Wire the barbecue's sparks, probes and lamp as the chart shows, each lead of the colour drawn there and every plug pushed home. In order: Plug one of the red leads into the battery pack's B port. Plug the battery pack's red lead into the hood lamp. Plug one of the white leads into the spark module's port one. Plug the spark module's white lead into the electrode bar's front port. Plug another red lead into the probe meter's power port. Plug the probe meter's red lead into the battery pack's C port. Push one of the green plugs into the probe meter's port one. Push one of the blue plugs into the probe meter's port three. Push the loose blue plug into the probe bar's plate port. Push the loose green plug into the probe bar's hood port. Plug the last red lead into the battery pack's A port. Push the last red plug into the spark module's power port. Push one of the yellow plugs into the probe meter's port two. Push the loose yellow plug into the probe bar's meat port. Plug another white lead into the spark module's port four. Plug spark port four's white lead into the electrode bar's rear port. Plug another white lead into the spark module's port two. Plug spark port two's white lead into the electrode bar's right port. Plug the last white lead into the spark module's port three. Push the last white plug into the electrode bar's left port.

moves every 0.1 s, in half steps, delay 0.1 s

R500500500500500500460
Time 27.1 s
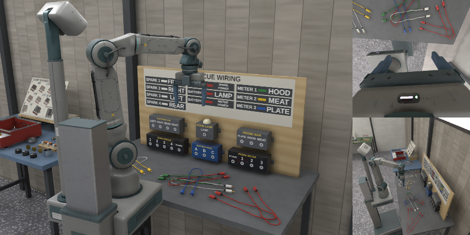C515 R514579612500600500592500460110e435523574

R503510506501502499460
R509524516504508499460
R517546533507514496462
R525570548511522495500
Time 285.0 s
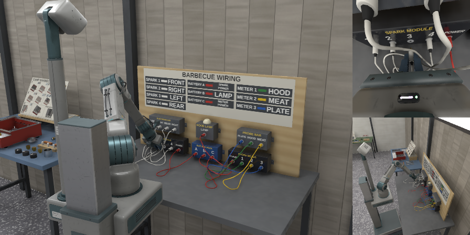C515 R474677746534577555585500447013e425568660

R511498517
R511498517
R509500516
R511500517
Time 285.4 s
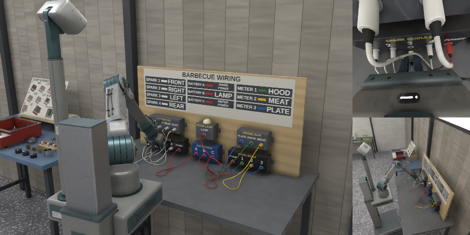C515 R476676749534577555585500447013e429569661

R512498519
R515500525
R515500525503498500500
R513500523
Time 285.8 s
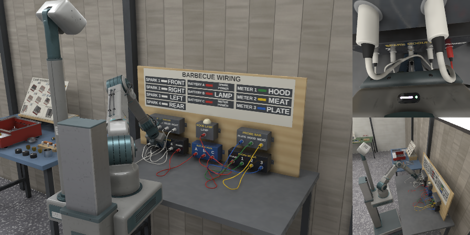C515 R478676752534577554585500447013e432570662

hold
R504498510
R501498504
R501498501
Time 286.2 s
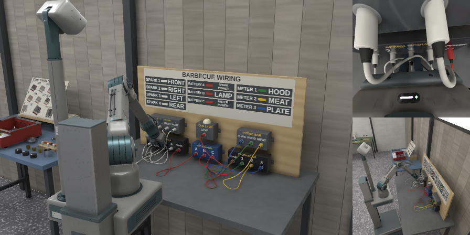C515 R478676752533577554585500448013e433570662

R500498503
hold
hold
R501498501500500500519
hold
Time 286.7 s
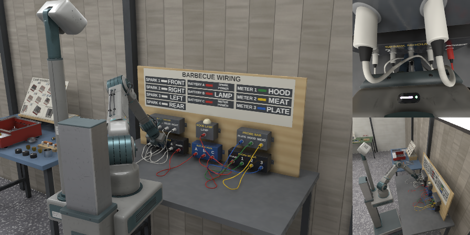C515 R478676752533577555585500448013e432570662

R501498501
hold
R495492494
R489478483
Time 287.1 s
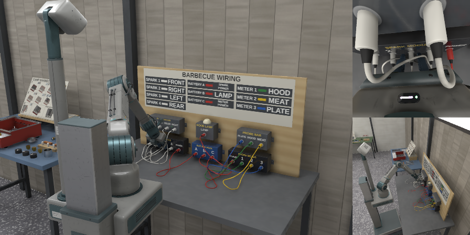C515 R478676752533577555585500448031e433570662

R471462464500498500500
R454454442499496501500
R433454426496492501500
R418460413494490503500
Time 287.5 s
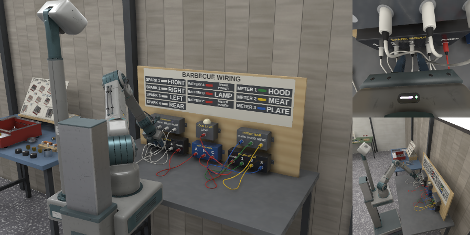C515 R472669745532577555586501449032e428562656

R403466418491488503500
R389470434490486504500
R379478471490486504500
R375486513490486504500e484490483
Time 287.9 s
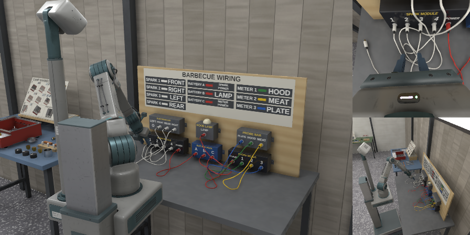C515 R452661729526580554590500457032e418549641

R377494547490486504500e498510510
R385500567491488503500e503526530
R397506583491486503500e510544548
R416510601493486504500
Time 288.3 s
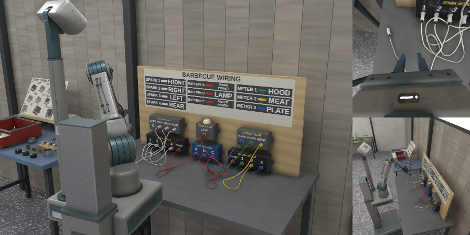C515 R427660736519584550594500466032e416550642

R449522609493486504500
R483534607493488504500
R504542586496492504500
R511542556
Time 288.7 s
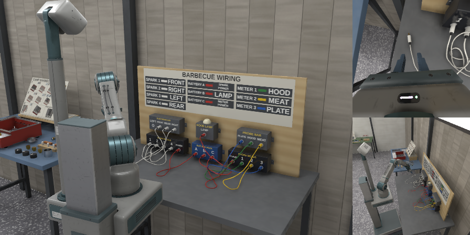C515 R414664758513588546597499475032e421566657

R508534529
R504526513
R503518506
R503510503
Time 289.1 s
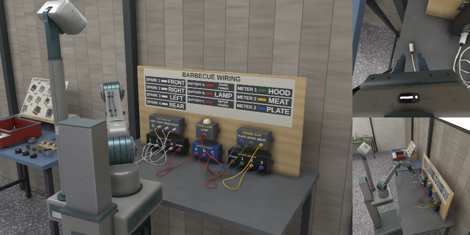C515 R416672766511588546597500476032e424576663

R500504503
hold
hold
hold
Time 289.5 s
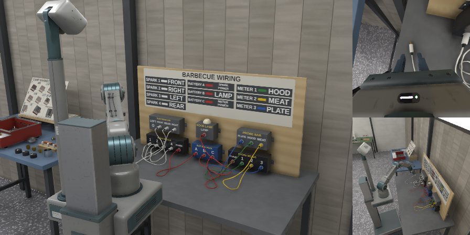C515 R416673766511588546597500476032e424578664

R503514509499498499500
R505530520
R509544527500498500500
R509546527
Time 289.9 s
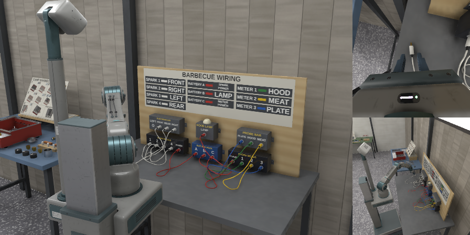C515 R416678769511588546597499477032e424581666

R508538520
R502528511
R500516506
R500508503
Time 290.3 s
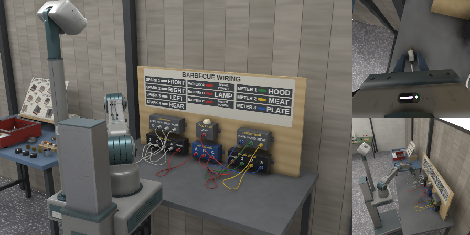C515 R418685773511588546597500478032e425591669

R501504501
hold
hold
R500502500499500501468
hold
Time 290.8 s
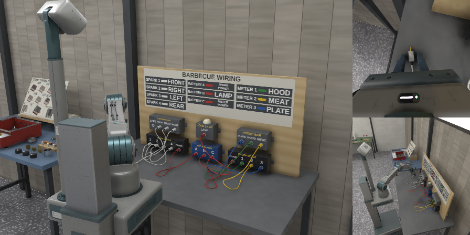C515 R418686773511588546597500478032e425592670

hold
R499500501
hold
hold
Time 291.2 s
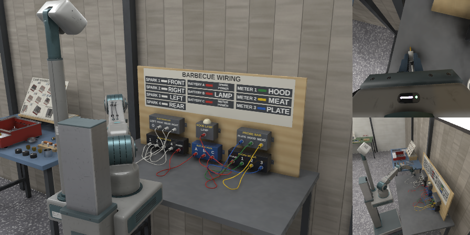C515 R418686773510589545597500478012e426592670

R500482497
R502460490
R511434476501504499500
R525418463501508499500
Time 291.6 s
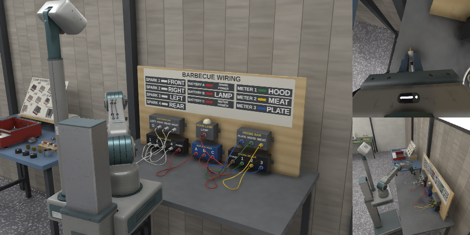C515 R418680772510588546597500477012e426588669

R545416449499514499500
R567422437497520500500
R577428430499524499500
R581428429499526499500
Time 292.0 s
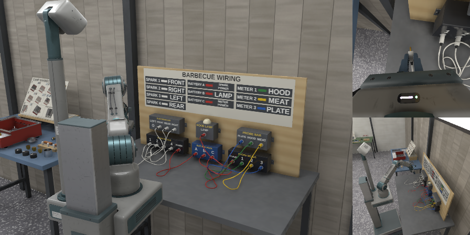C515 R429663760516588545594500466012e427569660

R581430432499526499500
R584434440499524499500
R581450473500518500500
R575470512500514500500
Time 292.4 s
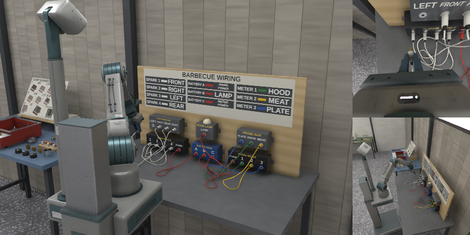C515 R446649747524588541587500450012e430552649

R554492534
R532502533
R516502523500500500500
R511500517
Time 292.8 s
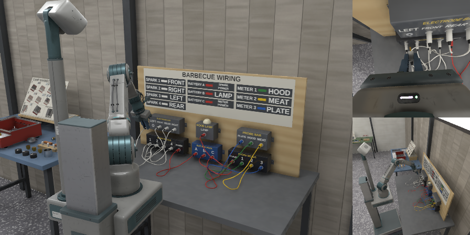C515 R456647753526588540585500447012e436554651

R508502512
hold
R501500501
hold
hold
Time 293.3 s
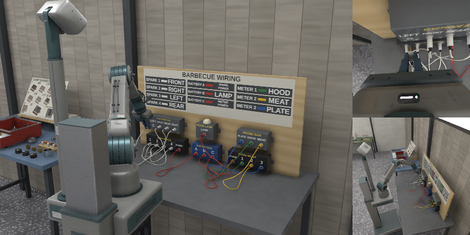C515 R457647755525588540585500447012e437556653

hold
hold
R504498504499502501500
R508496512497504503500
R512498516497502503500
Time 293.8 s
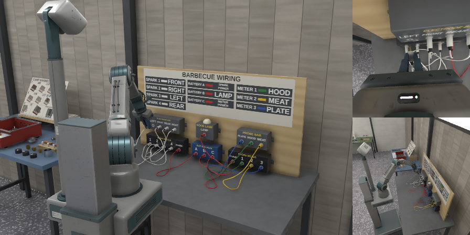C515 R458647755525589539584500446012e438556653

R514500517
R511500517
R509500516
R511500517
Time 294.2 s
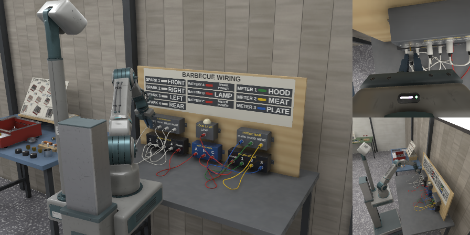C515 R460647759525589538584500445012e440559656

R512498519
R513498523
R515498525
R513498523
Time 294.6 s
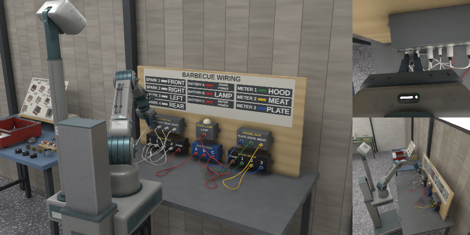C515 R461647761524590536584500445012e442562658

R509498516
R505498509
R503498503
R501498501
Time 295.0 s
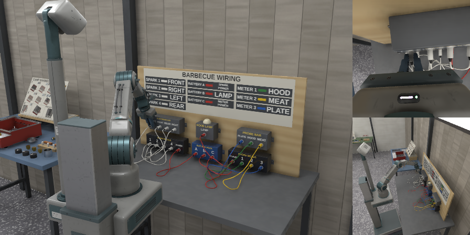C515 R462647762524590537584500445012e442563658

hold
R501498501
hold
R500500500500500500500
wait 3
R501500499500500500520
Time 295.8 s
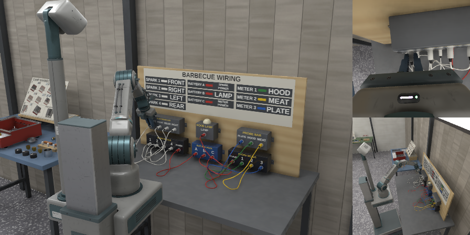C515 R462647762524589538584500445012e442562658

hold
hold
R500500500
R500498500
R496484493
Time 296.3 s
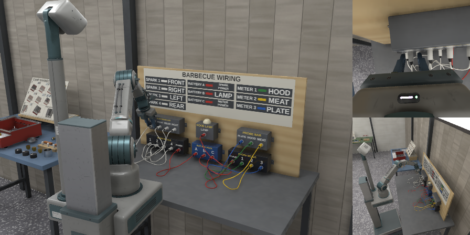C515 R462647762524589538584500445032e442562658

R491464484501500499500
R483448458
R478440433
R477440406
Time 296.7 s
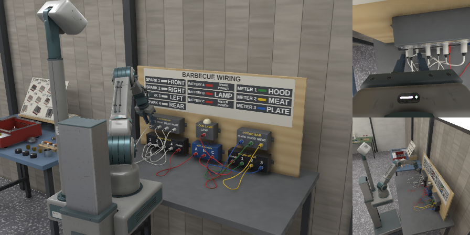C515 R460641758525589538584500446032e440556653

R481446389
R495448381499500499500
R511446380
R532444385499500499500
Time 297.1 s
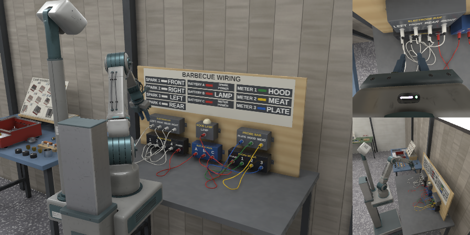C515 R456629736525589539584500446032e437538634

R549444391501500499500
R555448398
R554452408
R543460429499500499500
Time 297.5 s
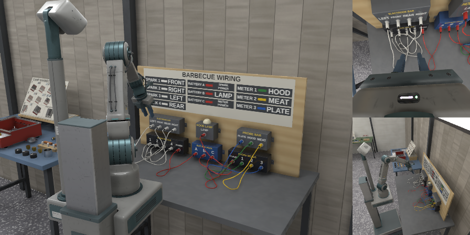C515 R465617712525588540584500446032e442526610

R533472450500500497500
R521482467
R513488479
R509494489
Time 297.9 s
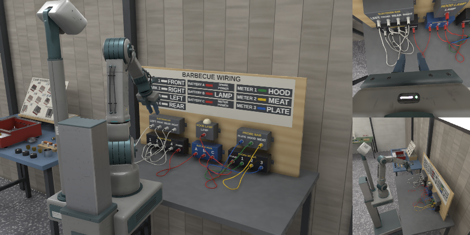C515 R472611700526588540584500446032e445523597

R506496495
hold
hold
R500500500
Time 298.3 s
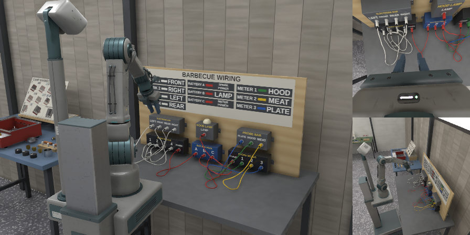C515 R473610698526588540584500446032e445522595

hold
hold
hold
hold
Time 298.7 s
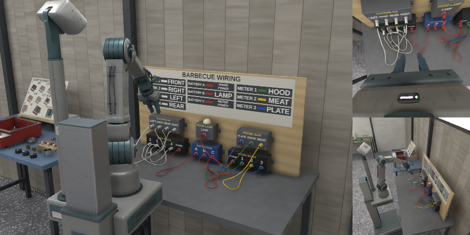C515 R473610698526588540584500446032e445522595

hold
hold
hold
hold
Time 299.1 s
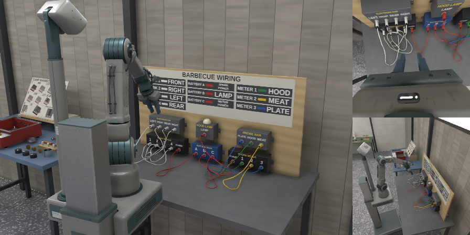C515 R473610698526588540584500446032e445522595

done
